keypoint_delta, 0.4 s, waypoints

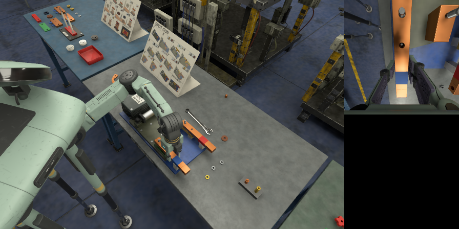R 4 920 486, 2 100 -2, 76 0 65, 30. Base. Camera 1005, 0 79 62, 100 0 0

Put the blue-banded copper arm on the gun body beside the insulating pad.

R499506500509499508491499493 B500500500
